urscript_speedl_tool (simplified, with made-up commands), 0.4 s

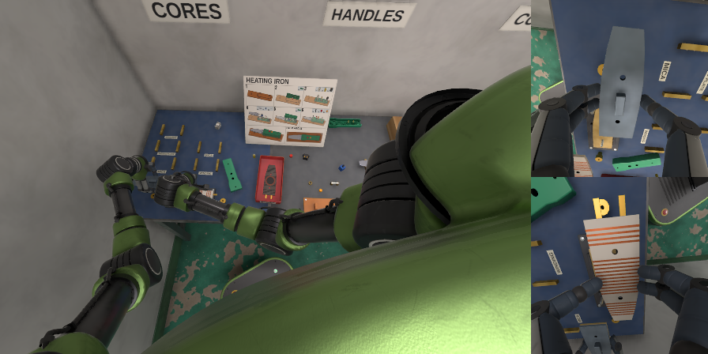R -280 837 331, 0 100 -1, -4 -1 -100, 43, tips 0 -30 129, 12 30 131, -12 29 131. L -468 850 404, 0 100 -1, 4 1 100, 50, tips 0 35 145, 12 -32 146, -12 -33 146. Base. Head -28 63. Camera 945, 0 89 45, 100 0 0

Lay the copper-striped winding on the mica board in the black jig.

right: speedl(in_tool([0.000, -0.001, 0.000, 0.00, 0.00, 0.00]), a=5)
right: rq_move(199)
right: set_thumb([0.000, 0.000, 0.000])
right: set_index([0.000, 0.000, 0.000])
right: set_middle([0.000, 0.000, 0.000])
left: speedl(in_tool([0.001, 0.001, 0.001, 0.00, 0.00, 0.00]), a=5)
left: rq_move(182)
left: set_thumb([0.000, 0.000, 0.000])
left: set_index([0.000, 0.000, 0.000])
left: set_middle([0.000, 0.000, 0.000])
set_base([0.005, 0.018, 0.000])
set_head([0.00, 0.00])
